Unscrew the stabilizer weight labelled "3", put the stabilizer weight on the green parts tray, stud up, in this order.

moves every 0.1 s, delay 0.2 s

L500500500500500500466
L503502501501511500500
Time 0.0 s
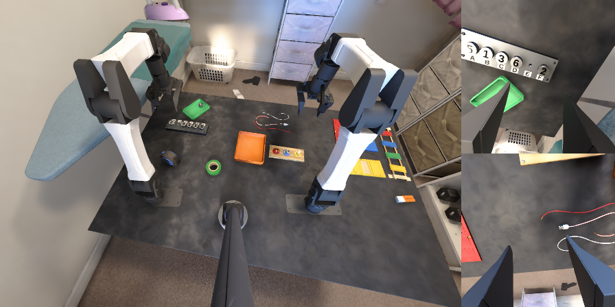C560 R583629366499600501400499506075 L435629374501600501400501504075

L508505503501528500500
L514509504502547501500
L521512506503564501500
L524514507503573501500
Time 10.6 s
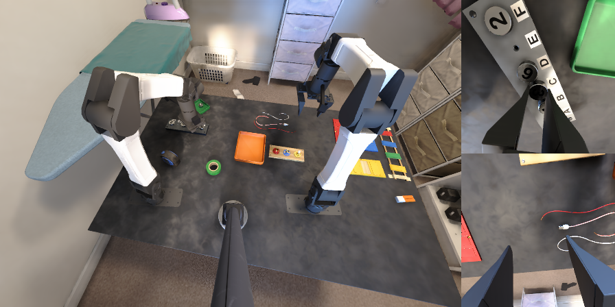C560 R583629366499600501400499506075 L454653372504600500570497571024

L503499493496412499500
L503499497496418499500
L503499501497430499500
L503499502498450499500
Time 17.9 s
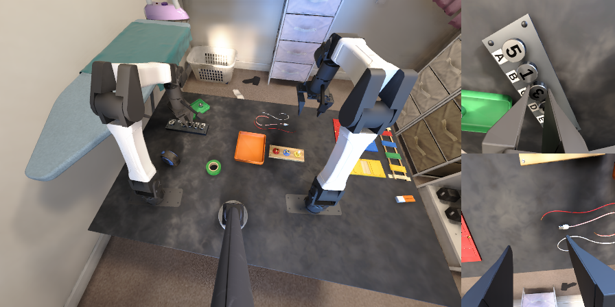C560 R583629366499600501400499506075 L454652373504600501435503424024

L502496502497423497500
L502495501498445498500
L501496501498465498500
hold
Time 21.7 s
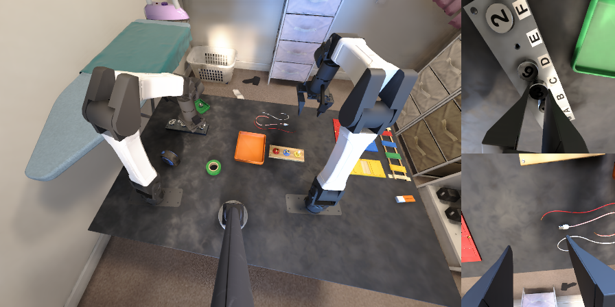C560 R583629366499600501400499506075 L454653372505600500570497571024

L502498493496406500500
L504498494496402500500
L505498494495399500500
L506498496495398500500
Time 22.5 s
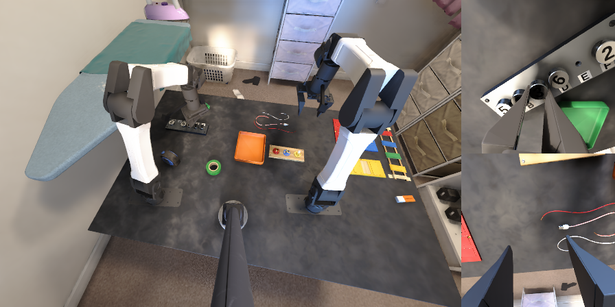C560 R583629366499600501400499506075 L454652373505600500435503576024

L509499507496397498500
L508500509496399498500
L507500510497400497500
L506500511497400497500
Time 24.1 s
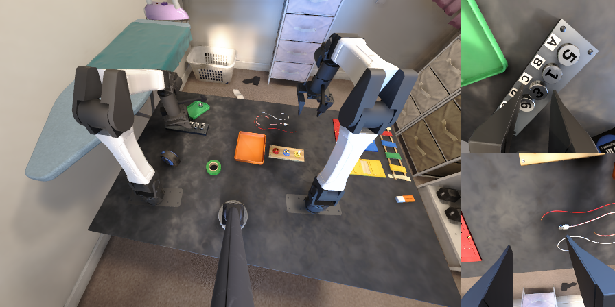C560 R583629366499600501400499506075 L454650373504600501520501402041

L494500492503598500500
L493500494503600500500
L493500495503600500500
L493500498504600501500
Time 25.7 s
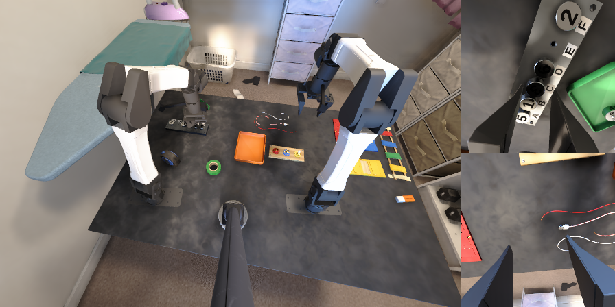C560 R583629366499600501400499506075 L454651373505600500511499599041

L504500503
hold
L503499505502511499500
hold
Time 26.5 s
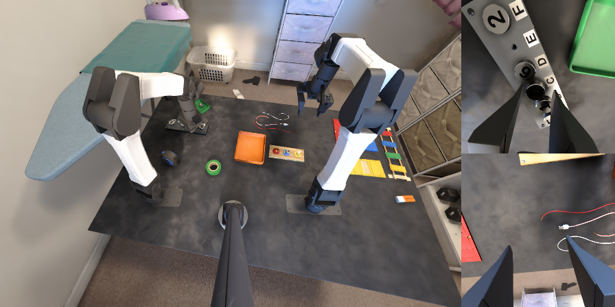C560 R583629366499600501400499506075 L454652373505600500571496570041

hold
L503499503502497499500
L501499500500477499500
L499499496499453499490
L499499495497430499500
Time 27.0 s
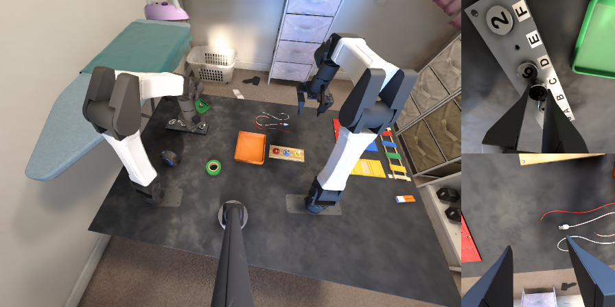C560 R583629366499600501400499506075 L454652372504600499571498570024

L501498494497414500500
L503498494496405500500
L505498495496401500500
L506497496496399499500
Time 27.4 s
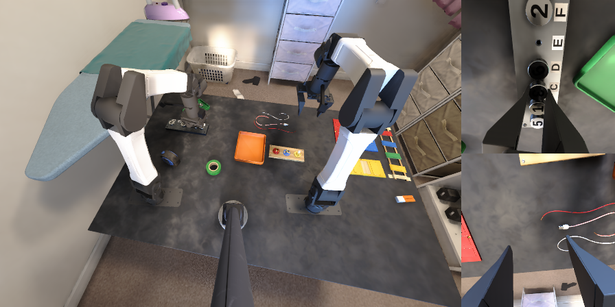C560 R583629366499600501400499506075 L454652372504600499525499597024

L508498497496399499500
L509498499496399499500
L511498501496400498500
L511498503496400498500
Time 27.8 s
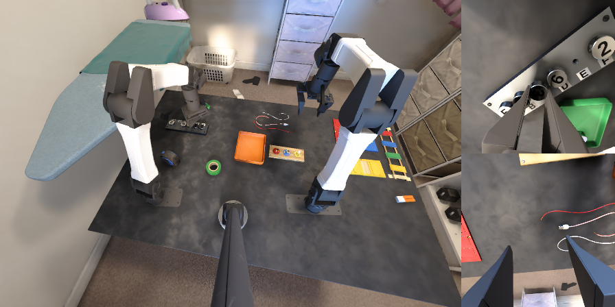C560 R583629366499600501400499506075 L453652373504600500440503580024

L511499505497400498500
L510499508497400497500
L510499509497400497500
L508499511498400497500
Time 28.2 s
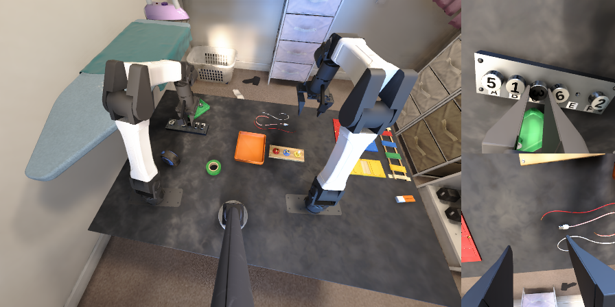C560 R583629366499600501400499506075 L454652373503600500400503503024

L507499511498400497500
L505499511498400497500
L503498511497402497500
L503497507497411497500
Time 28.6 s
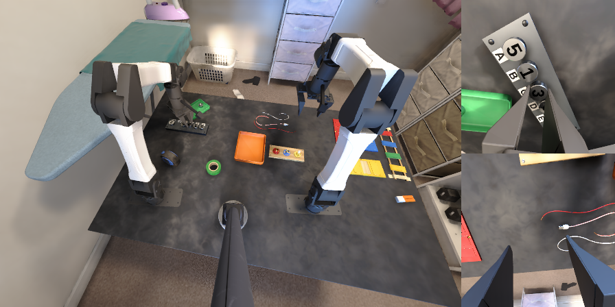C560 R583629366499600501400499506075 L454651373503600500435502424024

L503496503498424497500
L503495503499444497500
L502496503
hold
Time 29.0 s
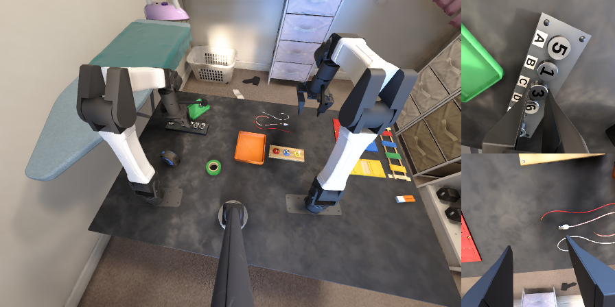C560 R583629366499600501400499506075 L454651373504600500508500400024

hold
L502494497501519498518
L502492493502544498500
L500492492503569499500
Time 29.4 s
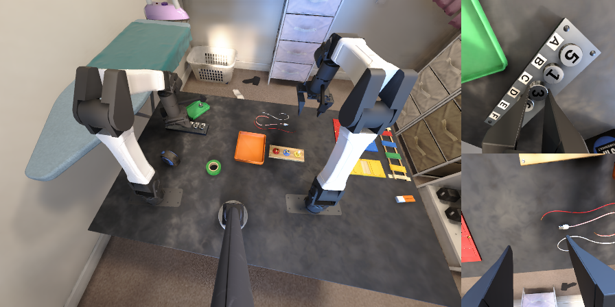C560 R583629366499600501400499506075 L454651373504600500529499404025

L498496491503585500500
L496499491503594500500
L494500492503599500500
L493501494503600501500
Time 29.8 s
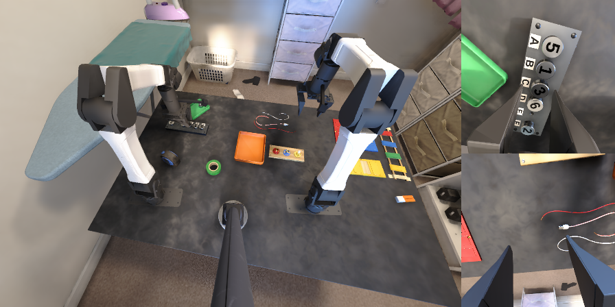C560 R583629366499600501400499506075 L454649373505600502477503403042

L493500495503601501500
L493500497504600501500
L493500500504600501500
L493501502504600501500
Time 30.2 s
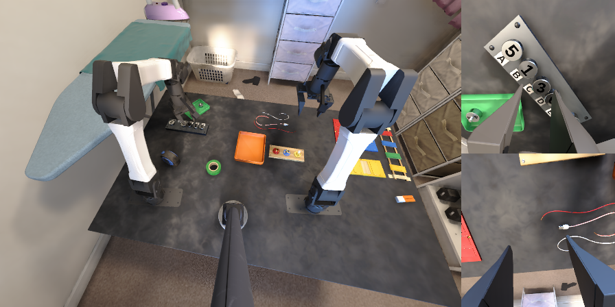C560 R583629366499600501400499506075 L454649374505600502410505457042

L495501505505600502500
L497502506505599502500
L499502508506599502500
L500503510507600501500
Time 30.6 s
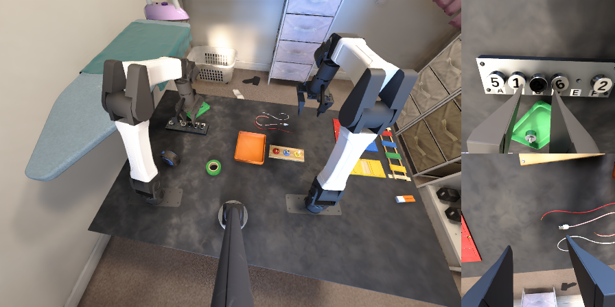C560 R583629366499600501400499506075 L454649374505600502410504544042

L502504511507600501500
L504505511507600501500
L505505510507598501500
L503504506506590500500
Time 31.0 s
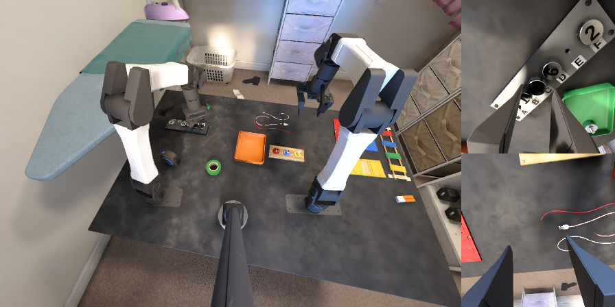C560 R583629366499600501400499506075 L454650373505600500478501597042

L502502502505577500500
L502501502504556500500
L503500503503537500500
hold
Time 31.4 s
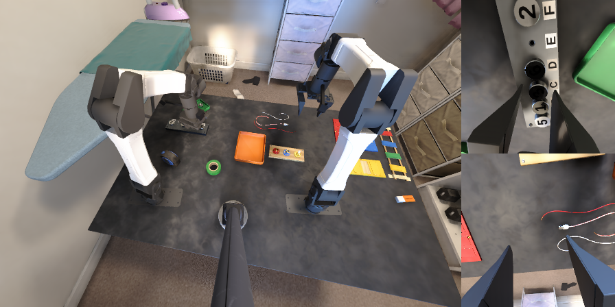C560 R583629366499600501400499506075 L453652372505600500553498585042

hold
L502499504502505499476
hold
hold
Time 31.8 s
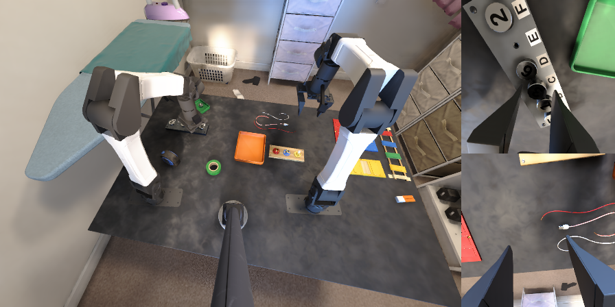C560 R583629366499600501400499506075 L454652373505600500571497570042

hold
L502498503502497499500
L500498500500478499500
L498498497499453499490
L498498496497430500500
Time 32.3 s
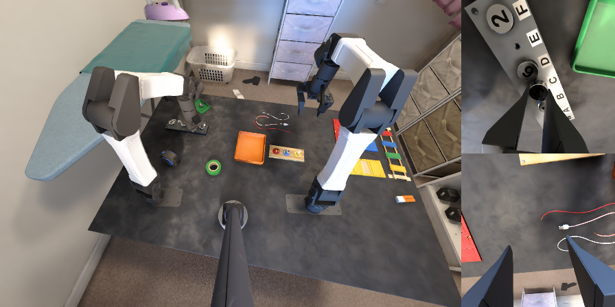C560 R583629366499600501400499506075 L454652372504600499571497570024

L499498495496414500500
L502498494496405501500
L503497494496402501500
L505497495496400500500
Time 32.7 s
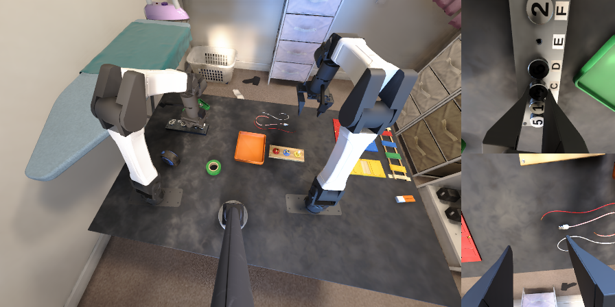C560 R583629366499600501400499506075 L454652372505600499525499597024

L506497496495399500500
L508498498495399499500
L509498500495400499500
L509498502496400498500
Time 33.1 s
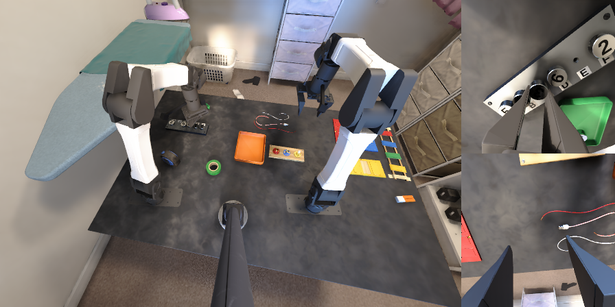C560 R583629366499600501400499506075 L454652373505600500440502580024

L510498504496398498500
L510498506496399498500
L509499508496400497500
L508499509496400497500
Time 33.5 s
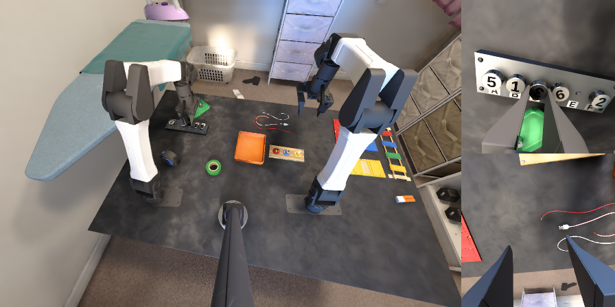C560 R583629366499600501400499506075 L454652373504600501400504504024

L507499509497400496500
L506499510497400496500
L504498509497401497500
L504496506497411497500
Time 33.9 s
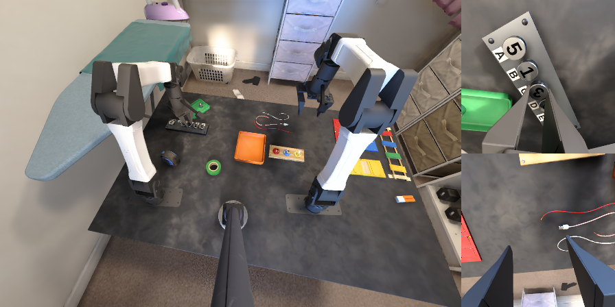C560 R583629366499600501400499506075 L453651373503600500435502424024

L503495502498423497500
L503495502499444497500
hold
hold
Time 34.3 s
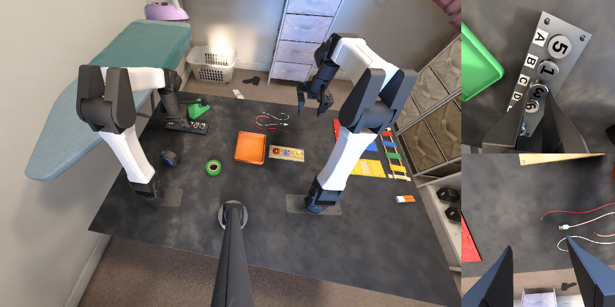C560 R583629366499600501400499506075 L454651373503600500509500400024

L503493498500514498517
L503492494501543498500
L501493493502569498500
L498498491502586499500
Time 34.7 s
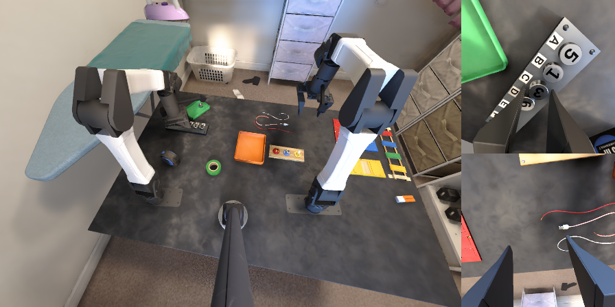C560 R583629366499600501400499506075 L454650373504600501525500403041

L495500491503594500500
L494500492503598500500
L493500493504599500500
L493500495504600501500
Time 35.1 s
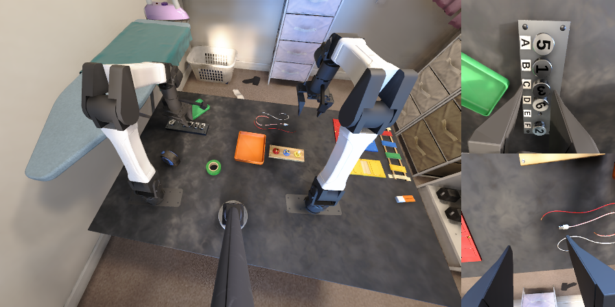C560 R583629366499600501400499506075 L454649374505600501456503410041

L493500497504600501500
L493500500504600501500
L494501503504600501500
L495501505505600502500
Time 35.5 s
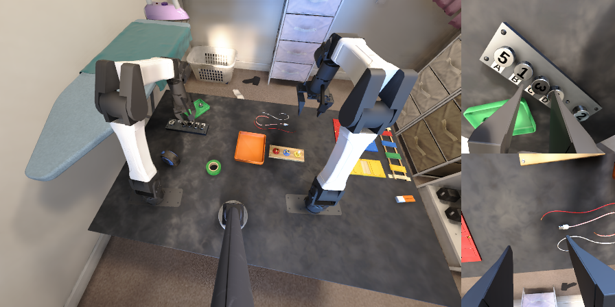C560 R583629366499600501400499506075 L454649374505600502403505478041

L497502507505600502500
L499502508506600502500
L500503510506600501500
L502504511507600501500
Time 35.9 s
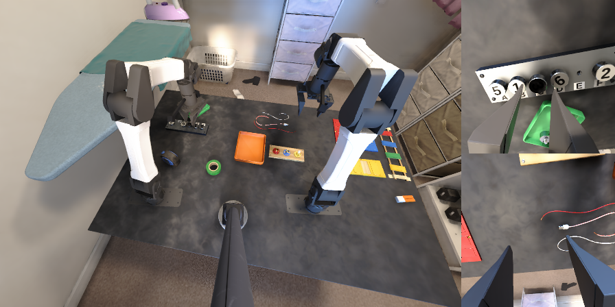C560 R583629366499600501400499506075 L454649374505600501422503563041

L504505512507600501500
L505505510507598501500
L503504506506589500500
L502502502505577500500
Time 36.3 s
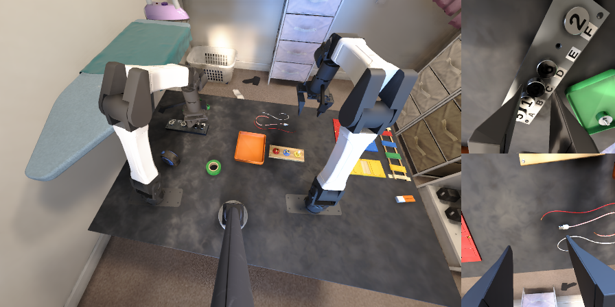C560 R583629366499600501400499506075 L454651373505600500500500600041

L502501502504556500500
hold
hold
hold
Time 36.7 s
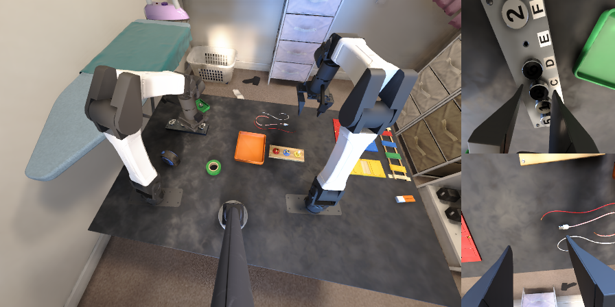C560 R583629366499600501400499506075 L453652372505600499563498578041

L501498504502506499476
hold
hold
hold
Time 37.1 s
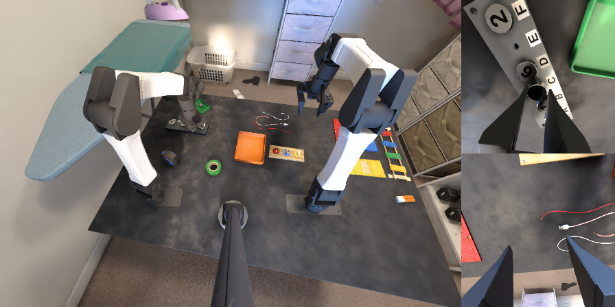C560 R583629366499600501400499506075 L454652372504600499571498570024

L502498504502497499500
L501498501501477499500
L499498497499453499490
L499498496498429500500
L500498495497413500500
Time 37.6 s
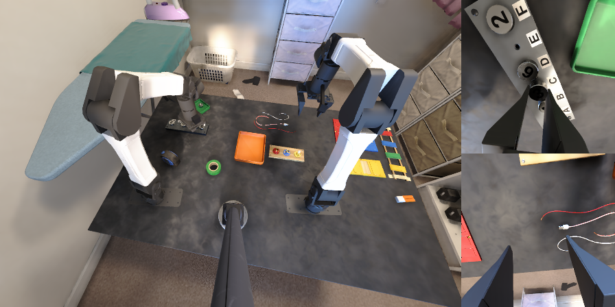C560 R583629366499600501400499506075 L454652372504600499571498571024

L502497495496405500500
L504497495496401500500
L506497496496399500500
L507497497496399500500
